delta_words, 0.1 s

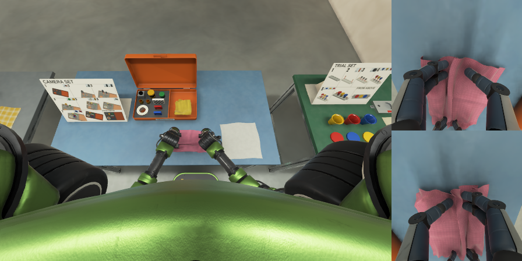R 62 937 281, 0 100 -3, -2 -3 -100, 15, tips 0 -15 144, 12 17 146, -12 17 146. L -127 936 288, 0 100 -3, 2 3 100, 30, tips 0 23 145, 12 -23 147, -12 -24 147. Base. Head 0 69. Camera 953, 0 93 36, 100 0 0

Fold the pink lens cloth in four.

R down 2 tipaway 0 open 2t500497501i500500500m500500500 L down 2 near 5 tipnear 1 close 10t500493498i500506498m500506498 B500500500 E500499
